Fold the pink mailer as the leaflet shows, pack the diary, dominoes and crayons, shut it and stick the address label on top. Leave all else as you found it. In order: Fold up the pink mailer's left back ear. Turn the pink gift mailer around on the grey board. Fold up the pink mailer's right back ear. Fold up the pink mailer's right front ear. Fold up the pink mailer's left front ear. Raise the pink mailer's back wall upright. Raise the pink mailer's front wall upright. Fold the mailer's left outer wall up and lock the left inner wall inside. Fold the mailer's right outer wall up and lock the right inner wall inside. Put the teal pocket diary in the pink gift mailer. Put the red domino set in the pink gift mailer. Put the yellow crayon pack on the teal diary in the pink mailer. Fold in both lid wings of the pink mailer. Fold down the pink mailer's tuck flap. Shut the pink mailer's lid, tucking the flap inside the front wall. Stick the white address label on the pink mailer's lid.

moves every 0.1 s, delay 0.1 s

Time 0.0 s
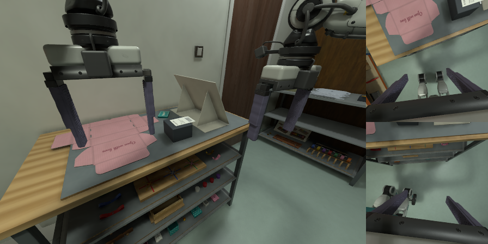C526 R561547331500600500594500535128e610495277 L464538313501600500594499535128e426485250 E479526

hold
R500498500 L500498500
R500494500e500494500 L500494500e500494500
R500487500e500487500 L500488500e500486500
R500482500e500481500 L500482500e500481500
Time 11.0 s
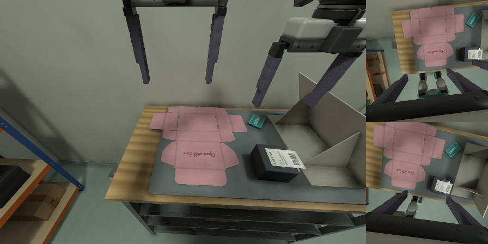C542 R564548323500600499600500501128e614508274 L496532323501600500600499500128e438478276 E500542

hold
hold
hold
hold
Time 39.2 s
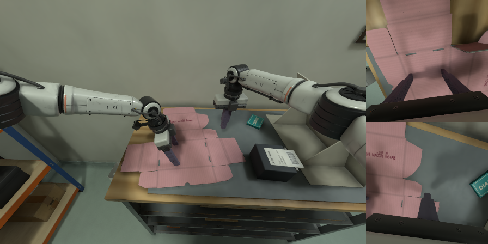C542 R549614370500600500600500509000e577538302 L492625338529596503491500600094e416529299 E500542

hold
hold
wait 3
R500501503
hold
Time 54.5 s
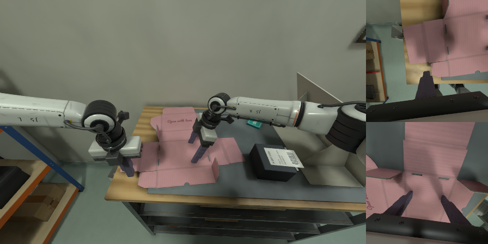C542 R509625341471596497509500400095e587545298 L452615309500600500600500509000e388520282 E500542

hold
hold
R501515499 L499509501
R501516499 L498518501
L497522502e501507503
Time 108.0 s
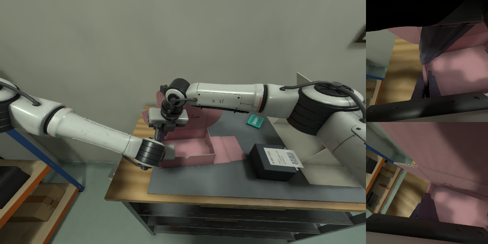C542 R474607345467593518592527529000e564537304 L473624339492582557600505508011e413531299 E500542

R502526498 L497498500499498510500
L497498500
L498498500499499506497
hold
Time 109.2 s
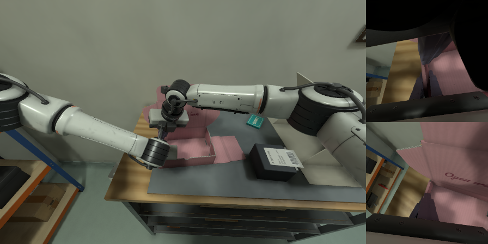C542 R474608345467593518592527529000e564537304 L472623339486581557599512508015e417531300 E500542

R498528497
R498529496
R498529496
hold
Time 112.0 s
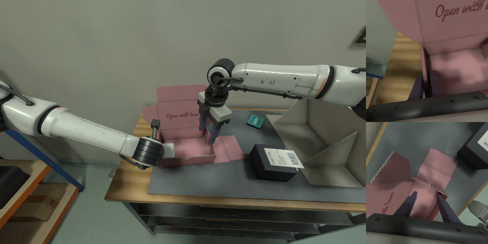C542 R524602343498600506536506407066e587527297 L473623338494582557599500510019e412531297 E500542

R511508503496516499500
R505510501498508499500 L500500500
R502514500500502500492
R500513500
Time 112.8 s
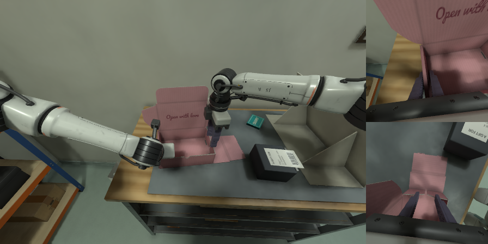C542 R529610345500600500510500401051e587531298 L473622338494582557599500510019e412531297 E500542

R500512500500500500493
R500513500
L500501501500500500481
hold
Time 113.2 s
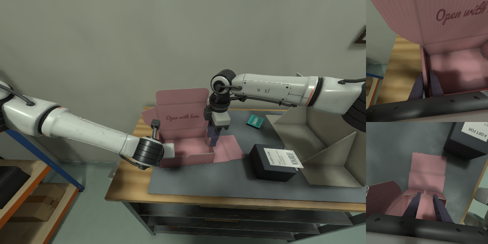C542 R529610345500600500510500401040e587532299 L473622339494582557599500510019e412531298 E500542

hold
hold
hold
hold
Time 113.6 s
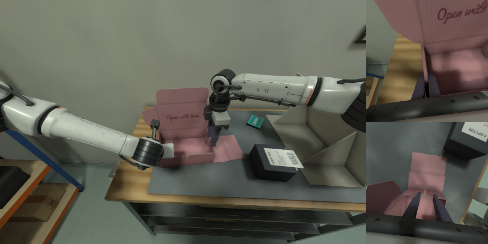C542 R529610345500600499510499401040e587532299 L473622338494582557599500511009e412531298 E500542

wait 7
L503503501
L503504501
L503506501
R501513502501500500500 L503508501
L503509501
hold
L503510501
hold
hold
R500503501 L502510500
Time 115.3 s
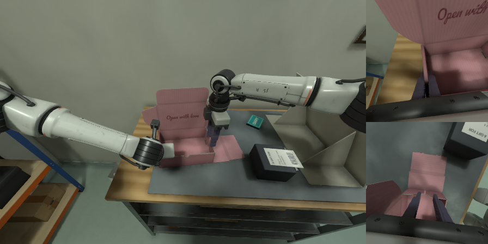C542 R529610345500600499511499401040e587532299 L473623339493582557599500511009e412532298 E500542

R503494499501497500500 L501510500
R516486499501483500500e515489493
R530482499501468501461e525487488
R538490502500460501500e528494486
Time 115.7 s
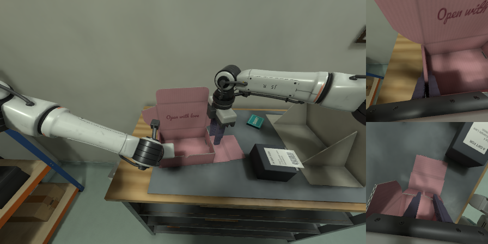C542 R534606344501600500528500404039e589530298 L473622338493582557599500511009e412531298 E500542

R541499507500459500500e525502487
R541504510500459500500
R541506510500459500500
R541510510500459499500
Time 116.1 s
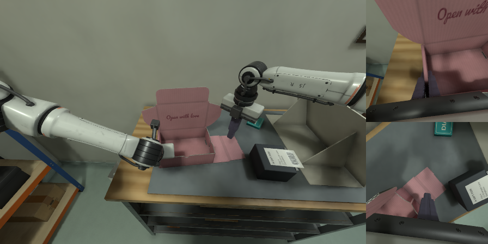C542 R551605346500600500578500437000e601529292 L473622338493582557599500511009e412531298 E500542

R538514510500459499500
R533518509500462500500
R527519507500468500500
R520516505500476499500 L500510499
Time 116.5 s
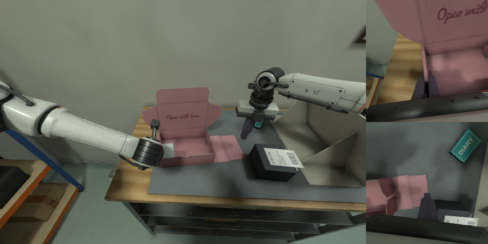C542 R567611350499600500600501490000e607533288 L473622338493582557599500511009e412531298 E500542

R513511504500483499500
R506506503500491499500
hold
R500501501
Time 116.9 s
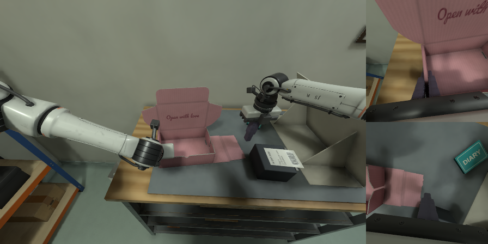C542 R572615351500600500599500511000e608536287 L473622338494582557599500511009e411531298 E500542

hold
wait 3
R500502501
hold
hold
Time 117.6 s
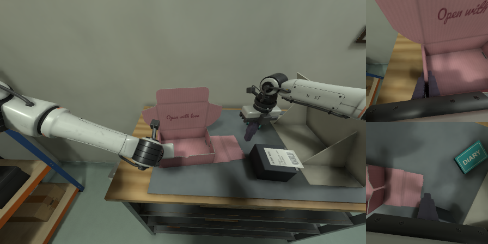C542 R572615351501600500599499511000e608536287 L473622338494582557599500511009e411531298 E500542

hold
R500516500
R500529500499500501500
R500529500
R498521500500500500500
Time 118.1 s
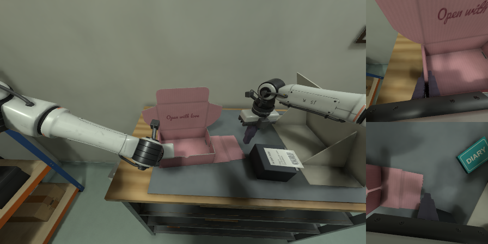C542 R572621351500600500599500511000e608539287 L473622338494582557599500511009e411531298 E500542

R494511500
R492504500
R491501500
R493501500
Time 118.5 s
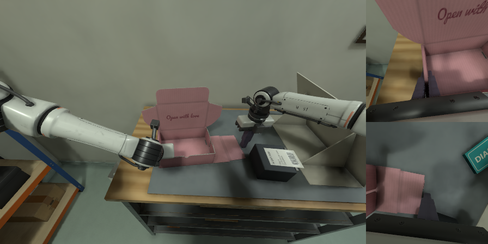C542 R570626350500600500599500511000e607541288 L473622338494582557599500511009e411531298 E500542

R496501501
hold
hold
R497500501
R496498501500500502500
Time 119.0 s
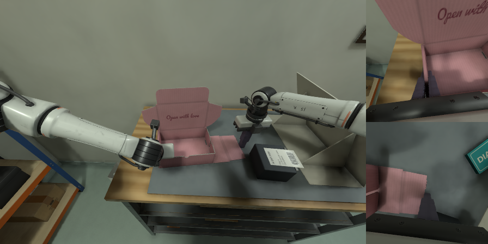C542 R569626350501600500599499511000e606541288 L473622338494582557599500511009e411531298 E500542

R496496501500500505500e503497499
R496495501499500509500
R495493501498500513500
R495492501498499515500
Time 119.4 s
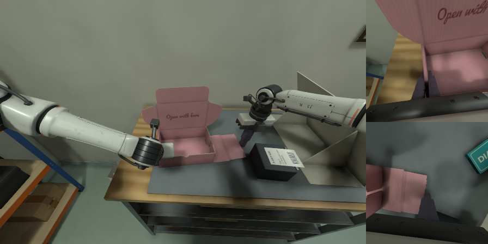C542 R568624350492600499599508511000e607540287 L473621338493582557599500511009e411531298 E500542

R493489500499499516500
R491487500499500517500
R488487500498500518500
R485487499498500516500
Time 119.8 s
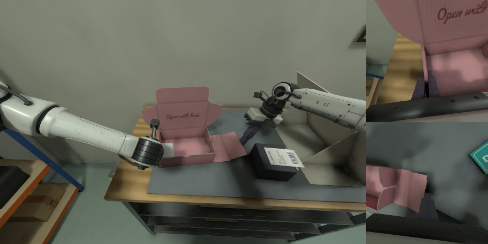C542 R567619350470595497595531510000e612542283 L473622338493582557599500511009e411531298 E500542

R477486499499500507500
R470486498500499498500
R465489497501499492500
R465494497501500488500
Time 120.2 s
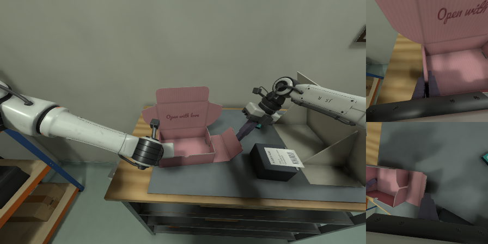C542 R557613349464593496593536511000e612542283 L473622338494582557599500511009e411531298 E500542

R468501498501500487500
R475509498501500487500e478489517
R494521500501500488500e483496512
R512528502501500490500
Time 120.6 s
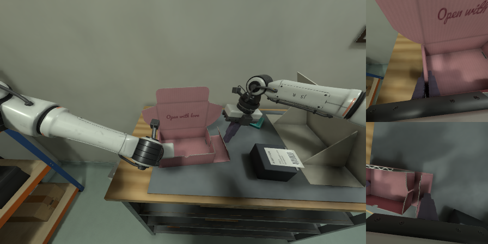C542 R546615348483599498598517511000e604537290 L473622338494582557599500511009e411531298 E500542

R521530502500500493500
R518526502500500494500
R507516502
R497506501500500498500
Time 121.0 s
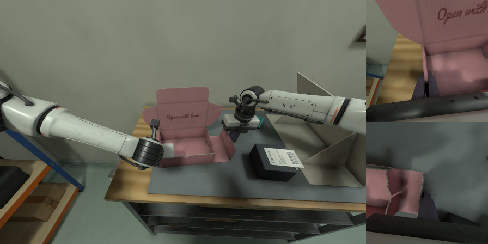C542 R553626348494600499599506511000e601540291 L473622338494582557599500511009e411531298 E500542

R493502500
R492501500
R494501500
hold
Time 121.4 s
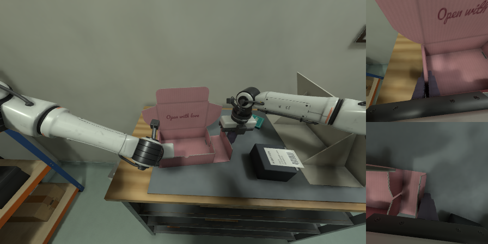C542 R550626348495600499599505511000e600540292 L473622338494582557599500511009e411531298 E500542

hold
R496499500499500507500
R495497500499500514500
R493492500498500518500
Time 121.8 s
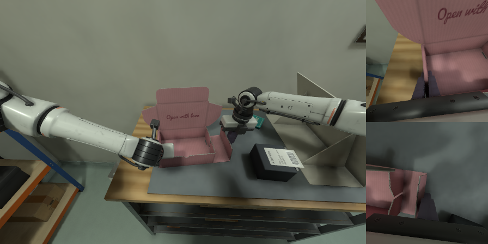C542 R550626348489599499599511511000e601541292 L473622338494582557599500511009e411531298 E500542

R491487500498499519500
R490483500498499518500
R489480500498500517500
R486479499498500515500
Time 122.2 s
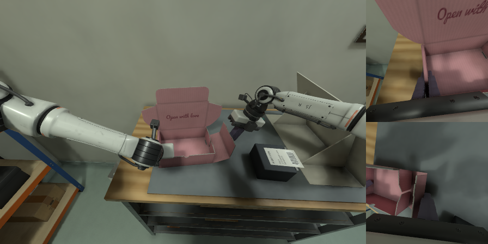C542 R548620348464593496593536511000e607544287 L473622338493582557599500511009e411531298 E500542

R483480499499500513500
R478483499499500511500
R475486498499500509510
R474492498499500506508
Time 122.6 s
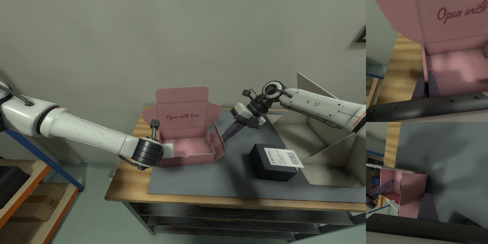C542 R540612347448585494585552510000e609545285 L473622338494582557599500511009e411531298 E500542

R481498499499500504515
R505503501500500498500
R530506504501500492524e505491497
R542509506501500488500e505490497
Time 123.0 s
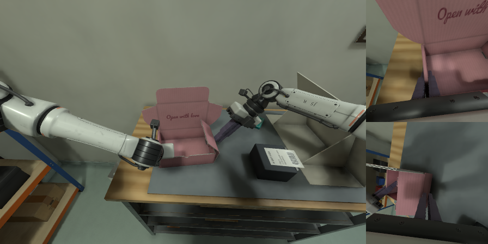C542 R538611347448585494584553510017e609546286 L473622338494582557599500511009e411531298 E500542

R541508506501500488512e504490498
R534498505501500490500
R525487504501500493500
R512489502
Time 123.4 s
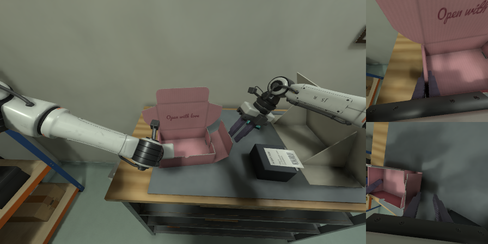C542 R554611349461592496591539510040e611541284 L473622338494582557599500511009e411531298 E500542

hold
hold
R492497499499501506507
R484496497498501512515
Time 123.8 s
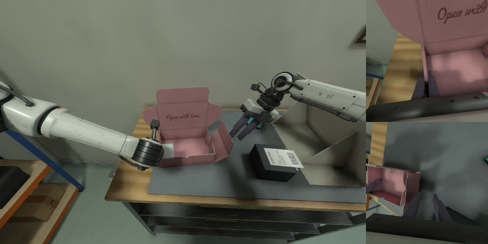C542 R555609349462592496592538510040e612540284 L473622338494582557599500511009e411531298 E500542

R479503497498501514500
R475512499499500513500
R477517499499500512500
R479517499499500510500
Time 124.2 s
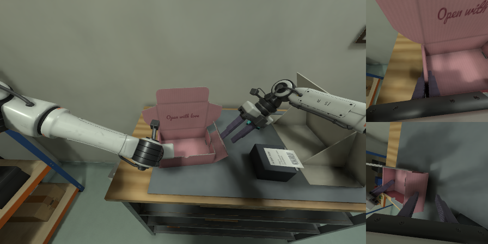C542 R546611347444583494582556509055e612545283 L473622338494582557599500511009e411531298 E500542

R481512499
R480505499
R481495499500500500500
R481490498499500500507
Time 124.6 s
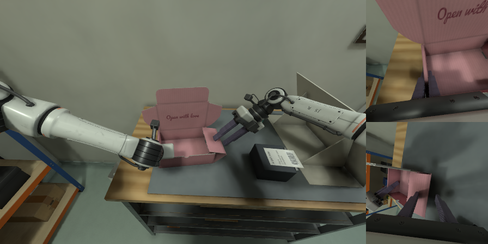C542 R538613347438579494578562508055e611549283 L473622339494582557599500511009e411531298 E500542

R481489499
R479491499500500499508
R477495499501500497500
R478498499501500495495
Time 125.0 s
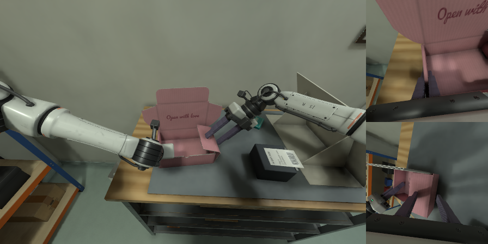C542 R529609346439579494579561508063e609548285 L473622338494582557599500511009e411531298 E500542

R486503499501500488500e487484512
R494507500501500481490
R498510501502500477500
R500511501502500475488
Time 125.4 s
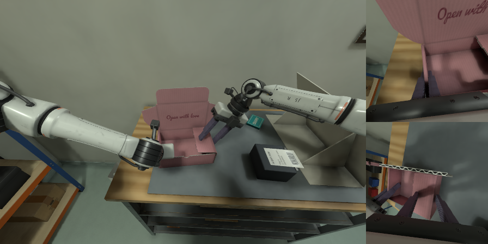C542 R524610345457590496590543509053e603542290 L473622338494582557599500511009e411531298 E500542

R503512502502500476500
R503514501503500479493
R504517499511501483500
R504520497520501488497
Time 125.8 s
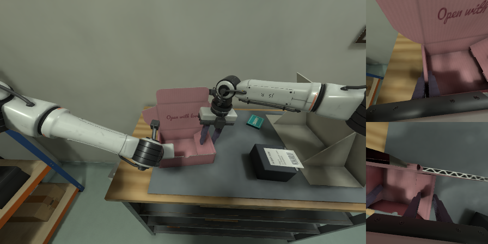C542 R525615345490600502599510510039e590534297 L473622338494582557599500511009e412531298 E500542

R505518498526501495500
R504516498528501500493
R503511500528500503500
R503508501525500503486
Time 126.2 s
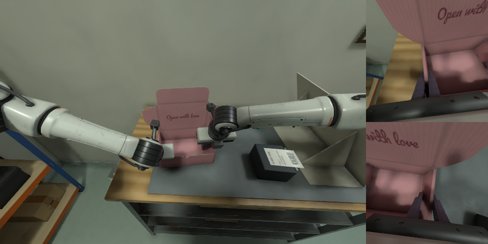C542 R527621344497591540599499510030e594532295 L473622339494582557599500511009e411531298 E500542

R506504502515500502500
R508504501505500500490
R508504500500501499490
R508503499499501498490
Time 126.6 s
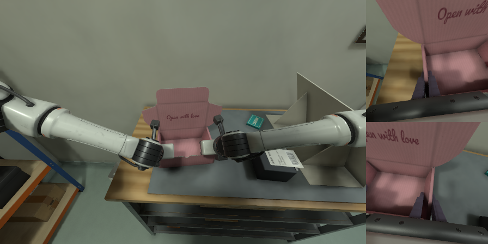C542 R528621344492581558599502511021e600536292 L473622338494582558599500511009e412531298 E500542

R508502500499501498490
R506501501499501498490
R504501501499500498492
R503502501499500498493
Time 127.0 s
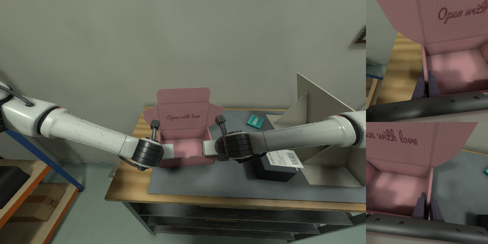C542 R529621343493581558599502510013e602536291 L473622338494582558600500510009e411531298 E500542

R502502501499500498494
R502502501499500498495
R502502501499500499495
R501502501499500500495
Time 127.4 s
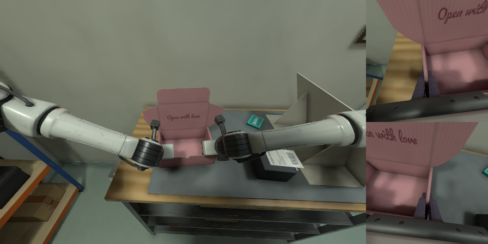C542 R529621343494582558600500510009e601536292 L473622338494582558600500510009e411531298 E500542

R501502501499499500509 L499509499
L500505500
R501502501499500499500 L500501501499499500519
R502502500500500496500
R502502499500501493500 L500497502498499500500
R503501499500501491500 L499482500493499500500
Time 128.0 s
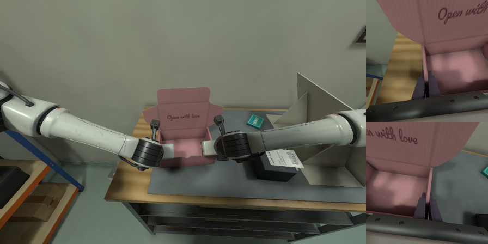C542 R530621343496582558599498510010e600536292 L473622338494582558600500510009e411531297 E500542

R503501500500501490500 L499464498488499499500
Re485494508 L500455497486499499500e493481493
L505457497486501498472e496473492
R502501501500500497500 L522471500485505494500
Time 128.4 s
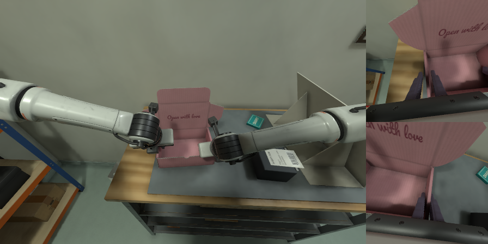C542 R530621342504581558599489509014e595534295 L473609338494589545599501511028e408523295 E500542

L543484504485508490500
L552493506485510489500
R502502502500501497500 L553494507486510489500
L551497510490508491500
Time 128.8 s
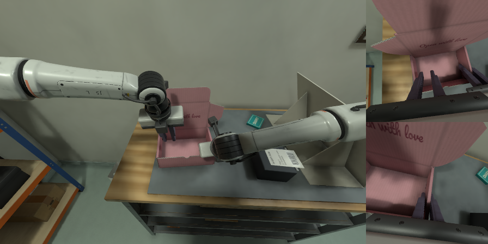C542 R530621342503581558599489510014e595534295 L489600339509597524599490501012e414520296 E500542

L548502513495504495500
L547507516
L546509518
L541509517
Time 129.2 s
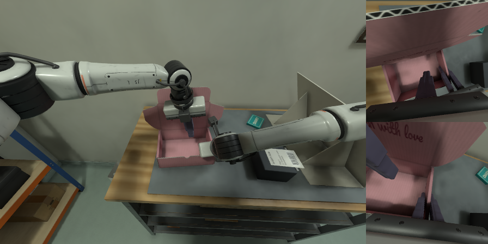C542 R530621342504581558599489509014e595534295 L510600344519597513598481495000e431526301 E500542

L535508514
L526506512
L518504509
L509502505
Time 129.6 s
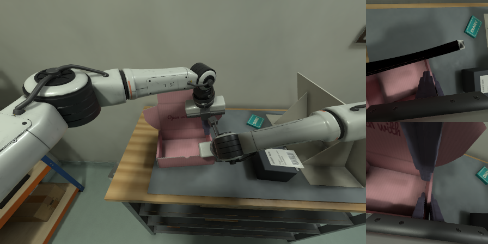C542 R530621342504581558599489509014e595534295 L526603350519597512598481496000e450531302 E500542

hold
hold
hold
hold
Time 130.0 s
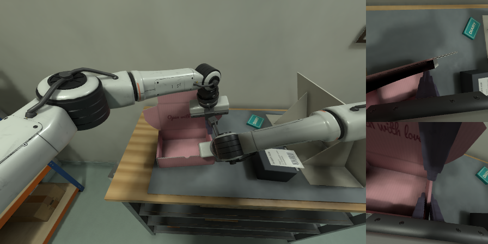C542 R530621342504581558599489509014e595534295 L528604351519597513598481496000e453531301 E500542

hold
hold
L499500500
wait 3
L501506500500501499500
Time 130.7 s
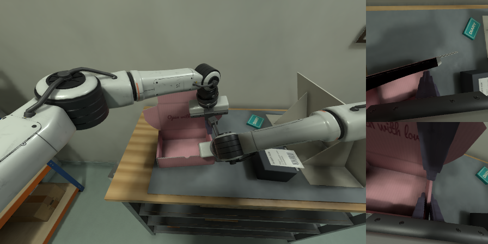C542 R530621342504581558599489509014e595534295 L528603351519597514598481496000e452531301 E500542

L503512500
L502514499
L501511499
L500511500
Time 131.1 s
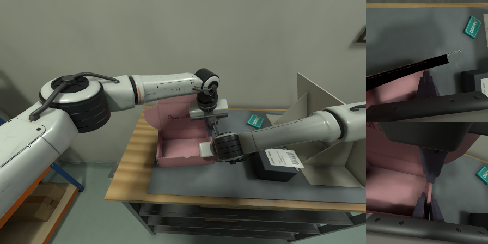C542 R530621342504581558599489509014e595534295 L529607351520597514598481495000e453533301 E500542

L500515499
L500517499
L500519499
hold
